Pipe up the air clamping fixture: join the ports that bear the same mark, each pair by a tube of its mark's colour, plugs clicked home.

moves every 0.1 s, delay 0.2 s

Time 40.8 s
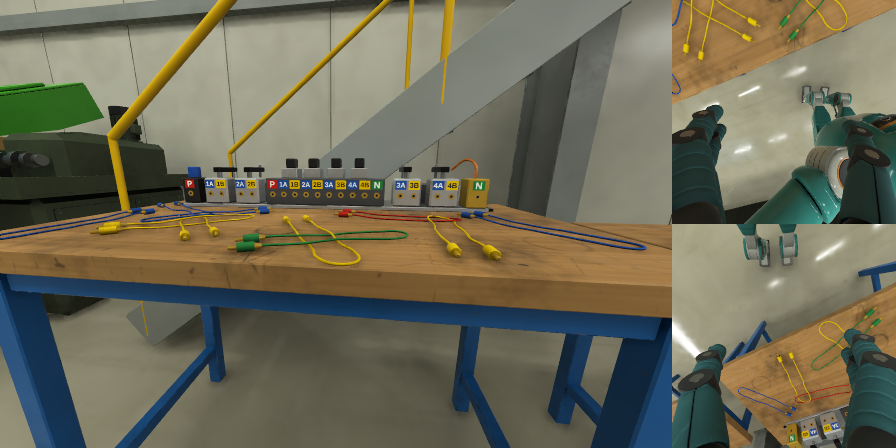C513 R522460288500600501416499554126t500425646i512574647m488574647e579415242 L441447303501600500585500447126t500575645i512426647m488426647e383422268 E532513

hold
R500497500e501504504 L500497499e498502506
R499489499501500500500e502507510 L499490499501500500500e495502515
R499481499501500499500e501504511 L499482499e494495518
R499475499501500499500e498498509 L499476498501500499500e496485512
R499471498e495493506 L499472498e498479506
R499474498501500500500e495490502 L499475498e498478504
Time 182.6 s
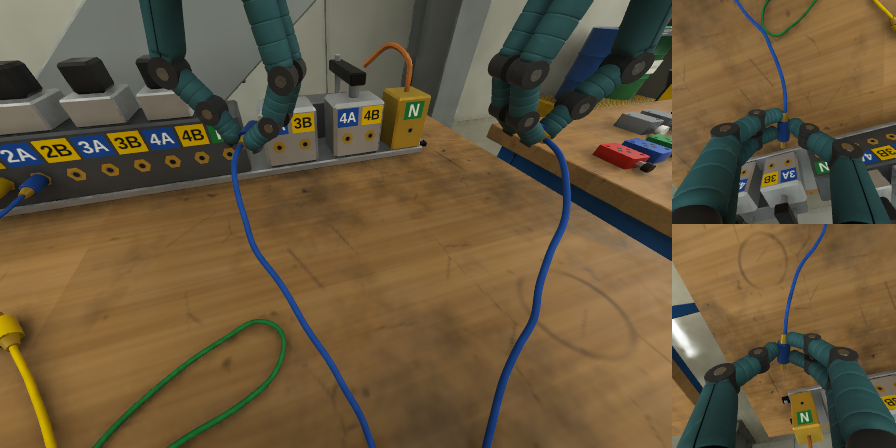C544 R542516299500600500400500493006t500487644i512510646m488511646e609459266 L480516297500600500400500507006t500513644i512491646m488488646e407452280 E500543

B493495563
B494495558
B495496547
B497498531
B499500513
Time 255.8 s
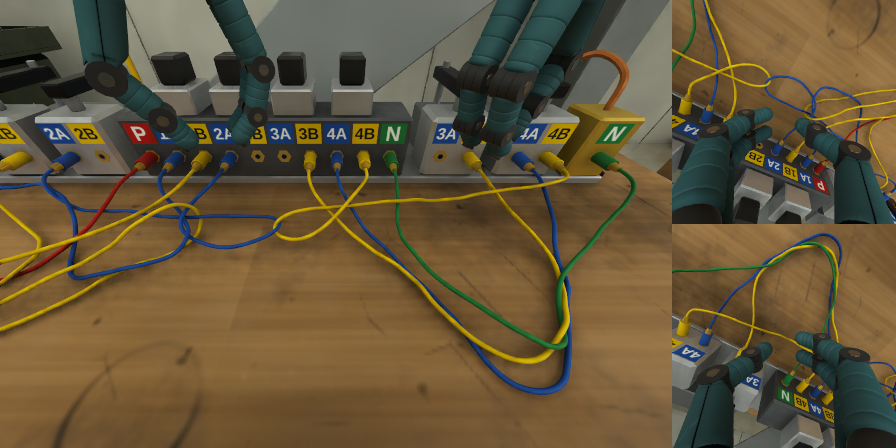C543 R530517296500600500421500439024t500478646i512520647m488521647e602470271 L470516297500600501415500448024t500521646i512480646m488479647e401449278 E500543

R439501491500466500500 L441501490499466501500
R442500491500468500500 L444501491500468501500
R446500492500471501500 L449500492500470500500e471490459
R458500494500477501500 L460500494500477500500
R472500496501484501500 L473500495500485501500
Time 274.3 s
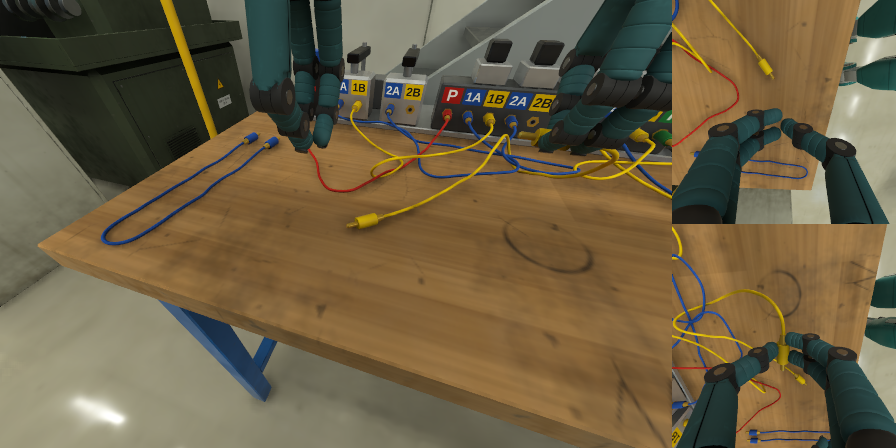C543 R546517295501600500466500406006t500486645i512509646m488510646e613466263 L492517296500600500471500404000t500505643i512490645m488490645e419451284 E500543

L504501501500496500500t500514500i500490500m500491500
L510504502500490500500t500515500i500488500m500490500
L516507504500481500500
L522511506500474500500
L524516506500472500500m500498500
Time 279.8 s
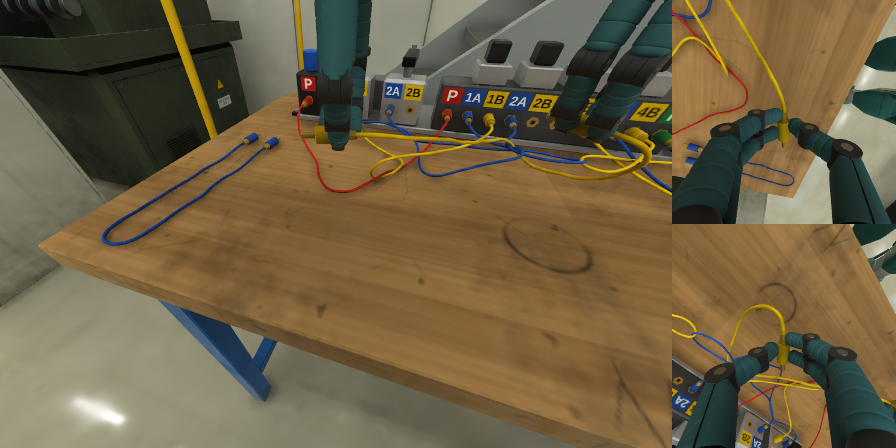C543 R552514297500600500415500448006t500486645i512509646m488510646e616464260 L499516298501600501490501401006t500513645i512490646m488488646e426451286 E500543

hold
hold
R500500500
hold
B504499496
B514495484
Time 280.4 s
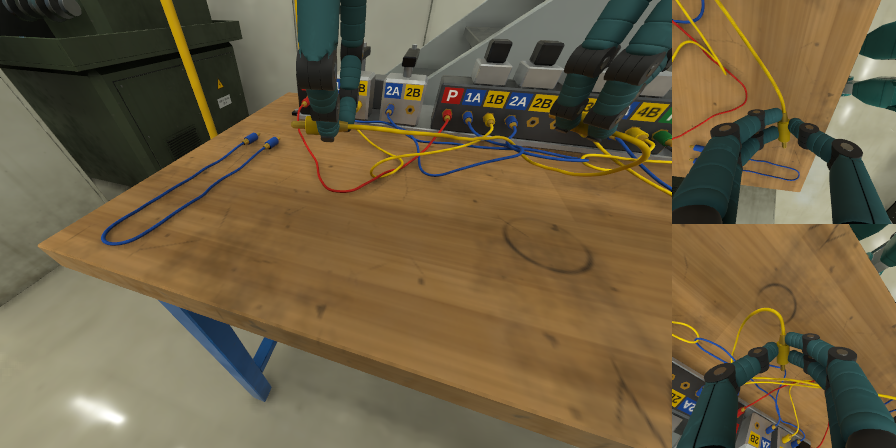C543 R552514297500600500413500451006t500486645i512509646m488510646e616464260 L498514298500600500485500401006t500513645i512490646m488488646e424450285 E500543

B528490467
B541485452
L502502504 B550482443
B553480439
B551480440
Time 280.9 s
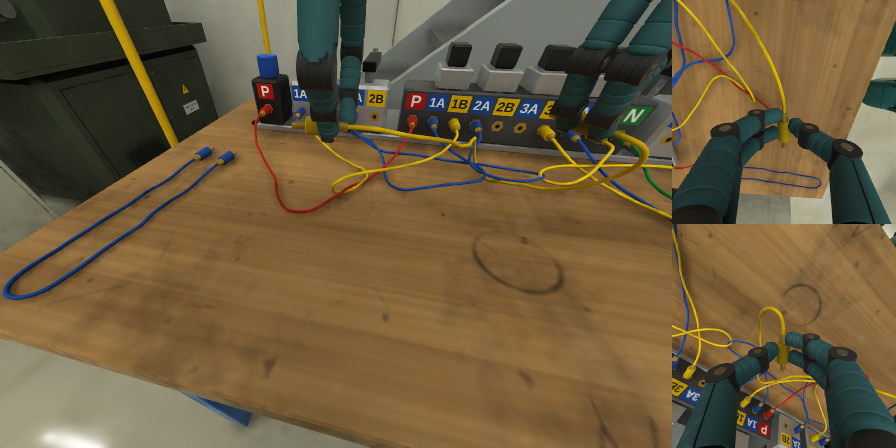C543 R552514297500600501413501451006t500486645i512509646m488510646e614464260 L498514298500600500485500401006t500513645i512490646m488488646e422450281 E500543

B544483447
B534488459
B521493475
hold
hold
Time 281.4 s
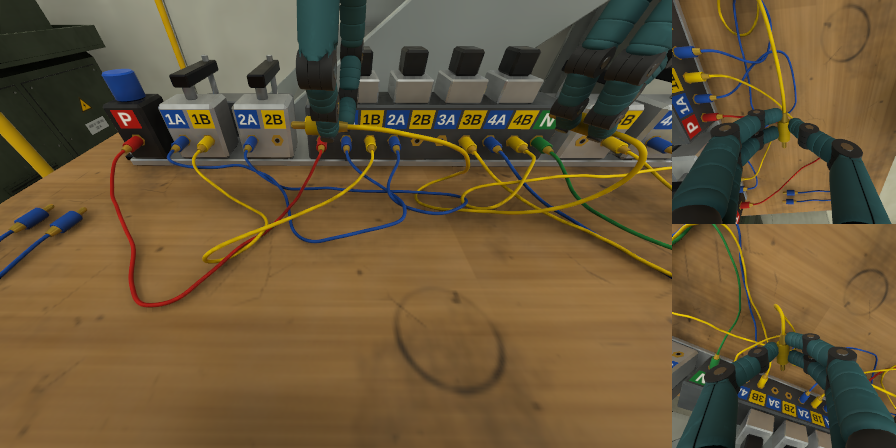C544 R552515297500600500413500451006t500486645i512509646m488510646e614464259 L498514298500600499485499401006t500513645i512490646m488488646e423450283 E500543

B500500500
hold
hold
hold
hold
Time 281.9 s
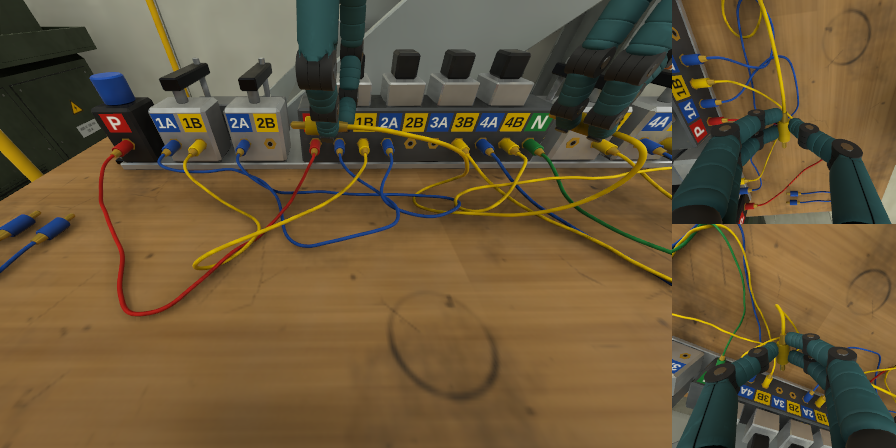C543 R552514297500600500413500451006t500486645i512509646m488510646e616464260 L498514298500600500485500401006t500513645i512490646m488488646e424450285 E500543

hold
hold
R497503503500502500500 L497503503500506500500
R492505505500504500500 L493505505500512500500
R487508508500506500500 L488508508500519500500
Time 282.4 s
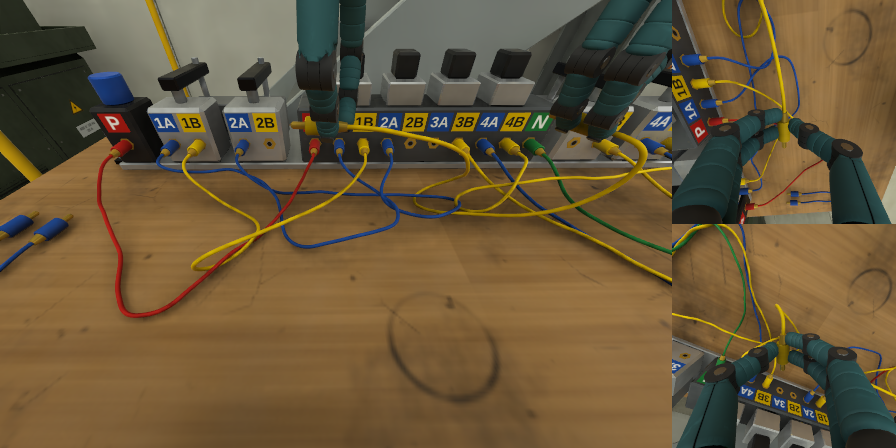C543 R551515298500600500412500452006t500486645i512509646m488510646e615465260 L497515298500600500481500402006t500513645i512490646m488488646e424450285 E500543

R484510511500507500500 L485510510500525500500
R483512512500508500500 L483512511499529500500
R482512512500509500500 L482512512500530500500
R482512512501509500500 L483512512500530499500
R482512512501509500500 L483513511500529500500
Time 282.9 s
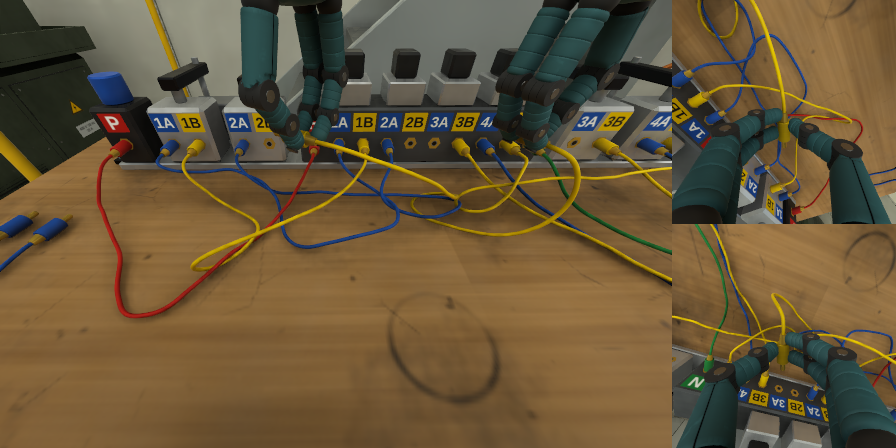C543 R544520303500600500407500463006t500486645i512509646m488510646e609468265 L490520303500600500443499418006t500513645i512490646m488488646e419454284 E500543

R482513512500509500500 L483513511500529500500e489504497
R482513513500509500500 L483512512500530500500
R482512514500508500500 L483512513500530500500
R483511515501508501500 L484512514500530500500
R486512516501508501500 L486512516500528500500
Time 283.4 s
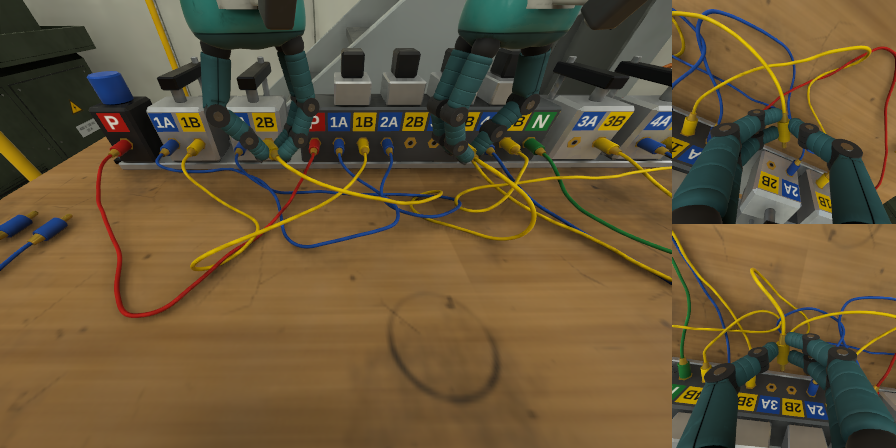C543 R533527311501600500402501481006t500486645i512509646m488510646e597474273 L480527311500600500406500466006t500513645i512490646m488488646e411458283 E500543

R489511518500508500500 L490511518500525500500
R492510519500506500500 L493510518500519500500
R494509518500503500500 L495508518500513500500
R497506514 L498506514
R499503510501501500500 L500504509501502500500
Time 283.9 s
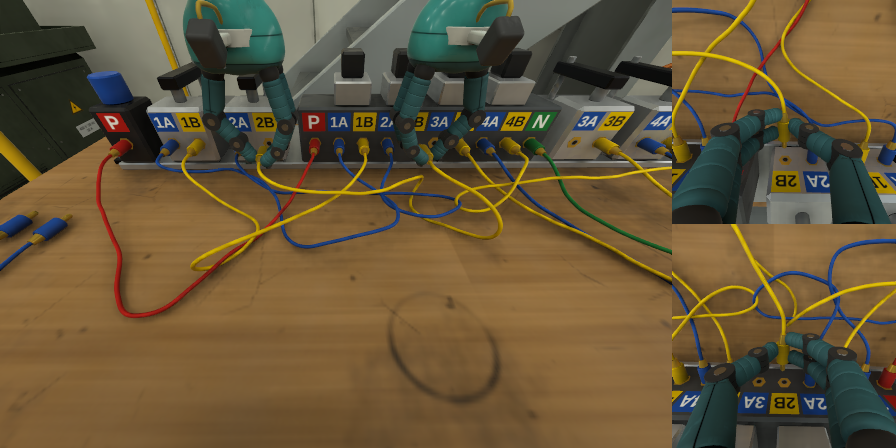C543 R528533319500600500400500493006t500486645i512509646m488510646e590476277 L475532319500600500400500504006t500513645i512490646m488488646e411461282 E500543

R500502505 L500502504
hold
hold
hold
R500500501 L500500502
R500500503 L499500504
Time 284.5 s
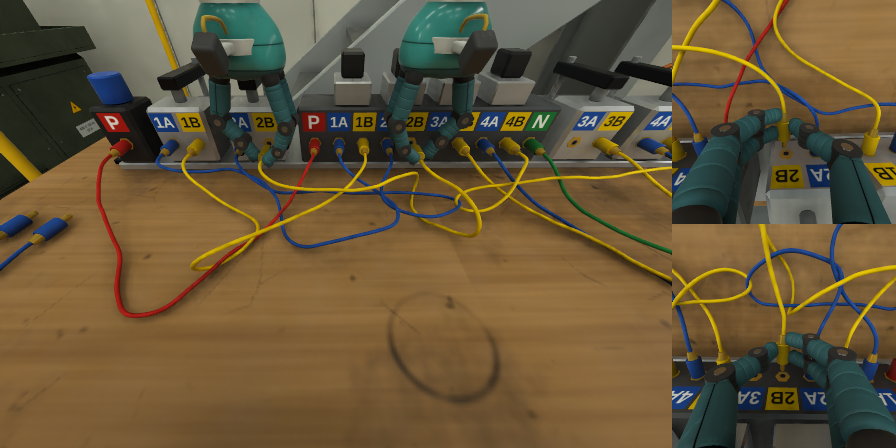C543 R527534323500600501400500494006t500486645i512509646m488510646e587477278 L474534323500600501400500508006t500513645i512490646m488488646e412463283 E500543

R500501505 L499500505
R500501506500499500500 L499500505
R500500506 L499500505
R499499505 L500500506
R499500505 L500500506
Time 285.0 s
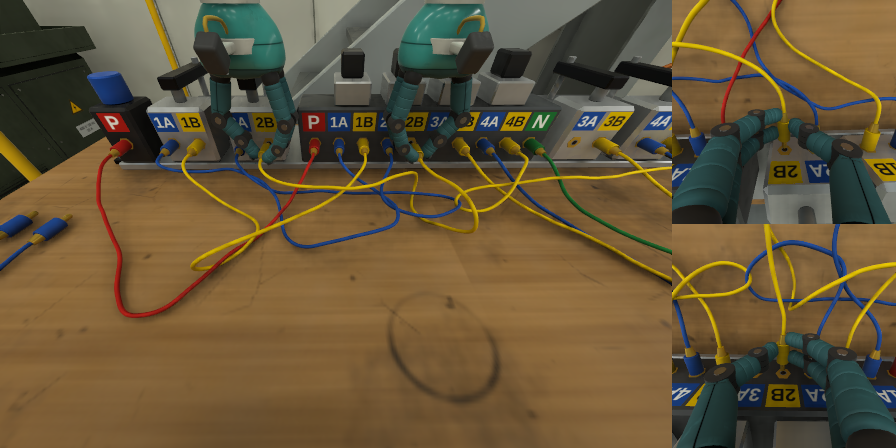C543 R528534325500600500400500493006t500486645i512509646m488510646e586477278 L474534325500600501400500508006t500513645i512490646m488488646e413463283 E500543

R500500506 L500500506
R500500507 L500499507
R500500508 L500499508
R500499509 L500499510e504496501
R500499509 L500499510
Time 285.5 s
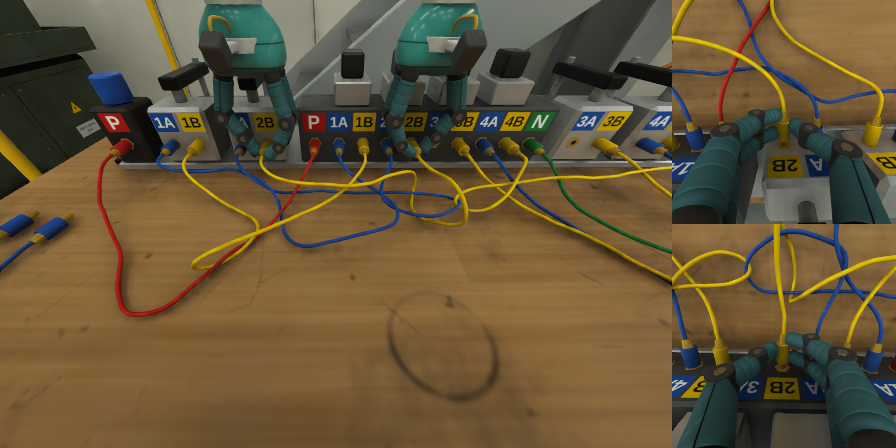C543 R527534327500600500400500493006t500486645i512509646m488510646e584477279 L474534327500600500400500508006t500513645i512490646m488488646e414463284 E500543

R500499511 L500499511
R500499512 L500499513
R500499514 L500499515
R500499516 L500499516
R500498517 L500498516
